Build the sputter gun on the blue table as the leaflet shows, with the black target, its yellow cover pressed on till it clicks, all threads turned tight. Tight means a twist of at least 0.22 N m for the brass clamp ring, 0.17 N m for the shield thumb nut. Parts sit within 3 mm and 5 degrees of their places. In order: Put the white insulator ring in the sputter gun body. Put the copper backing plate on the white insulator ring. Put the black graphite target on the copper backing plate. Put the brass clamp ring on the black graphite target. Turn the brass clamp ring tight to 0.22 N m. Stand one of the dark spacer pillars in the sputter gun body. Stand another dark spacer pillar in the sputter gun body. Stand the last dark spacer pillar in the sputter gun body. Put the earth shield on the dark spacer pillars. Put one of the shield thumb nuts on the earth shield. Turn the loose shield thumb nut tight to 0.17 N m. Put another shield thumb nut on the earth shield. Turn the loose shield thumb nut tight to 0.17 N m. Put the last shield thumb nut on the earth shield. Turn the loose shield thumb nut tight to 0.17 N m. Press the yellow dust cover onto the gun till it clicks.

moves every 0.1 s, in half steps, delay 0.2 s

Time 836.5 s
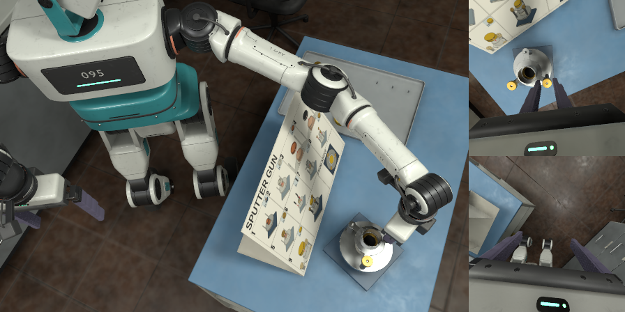C564 R390698311500600500400500490128e319641335 L567749314500600500567500574032e529686380

L489504616500438502500
L488522624500432502500
L486524624500432504500
L485524627500432504500
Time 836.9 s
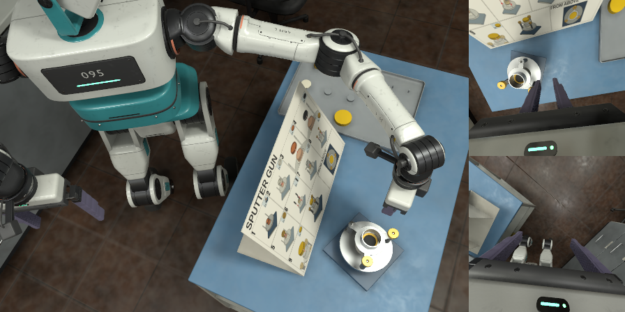C564 R390697311500600500400500490128e319642335 L566745335501600499533500594045e538679409

L485524627500430504500
L485526627500430502500
L487526626500430502500e466424574
L486526624500432502500
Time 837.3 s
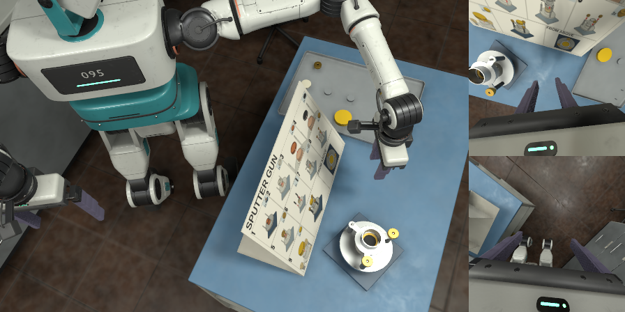C564 R390697311500600500400500490128e319641335 L563750362501600500482500598045e534658431

L484526623500432502500
L482524625500432502500
L480524623500432502500
L476524622500434502500
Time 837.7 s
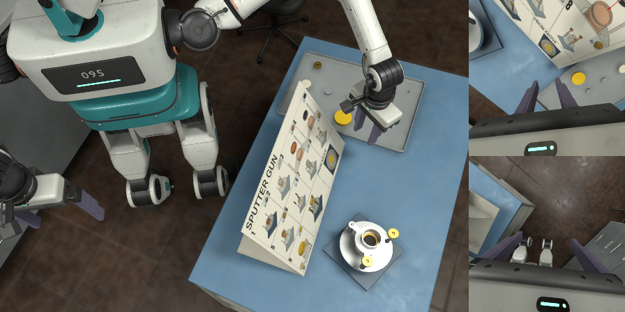C564 R390697311500600500400500490128e319642335 L560755386501600500441501581045e528648441

L474524622500434502500e460470541
L470524620500432500500e462476539
L466526619502432500500e464478532
L463526617502434502500
